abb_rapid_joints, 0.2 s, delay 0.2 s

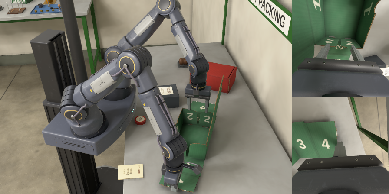R joints -15 54 -40 98 26 35 -31, 476 -275 32, -1 5 -100, 0 -100 -5, 0. L joints 5 43 18 101 -45 49 -47, 474 149 103, 2 1 -100, -100 -1 -2, 70. Torso joints 552. Base. Camera 686 -1029 986, -31 77 -56, 94 33 -6
T_ROB_R: MoveAbsJ [-15.2,53.9,-40.5,98.0,25.6,35.3,-31.4], vmax, fine, tool0;
T_ROB_R: g_MoveTo 0.0;
T_ROB_L: MoveAbsJ [5.1,43.0,18.0,101.2,-45.1,49.3,-47.4], vmax, fine, tool0;
T_ROB_L: g_MoveTo 70.2;
Set_torso [552.2];
Set_base [0.0,0.0,0.0];

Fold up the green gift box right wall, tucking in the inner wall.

T_ROB_R: MoveAbsJ [-4.1,46.0,-31.2,95.6,30.2,47.3,-40.1], vmax, fine, tool0;
T_ROB_L: MoveAbsJ [5.3,44.0,17.5,101.4,-45.5,48.2,-47.0], vmax, fine, tool0;
T_ROB_L: g_MoveTo 71.4;
Set_torso [551.4];
